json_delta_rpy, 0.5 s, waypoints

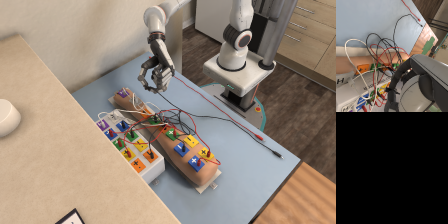R 674 12 209, 91 15 -38, -33 82 -46, 0, tips 24 53 154, 29 78 156, 9 64 89, -14 61 80, -31 60 72. Base. Camera 1013 553 860, -39 -48 -79, -74 67 -3

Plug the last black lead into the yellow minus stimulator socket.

{"arm": {"position": {"x": 121.1, "y": 113.7, "z": 20.5}, "rotation": {"roll": 24.4, "pitch": -3.2, "yaw": -14.7}, "thumb": {"thumb_x": 2.6, "thumb_y": 17.4, "thumb_z": -9.2}, "index": {"index_x": 0.1, "index_y": -16.2, "index_z": -9.8}, "middle": {"middle_x": 0.0, "middle_y": -0.3, "middle_z": 0.4}, "ring": {"ring_x": -0.6, "ring_y": -0.4, "ring_z": 0.2}, "little": {"little_x": 1.0, "little_y": -0.9, "little_z": 0.7}}, "base": {"forward": 0.2, "left": 0.0, "turn_left": 0.0}}
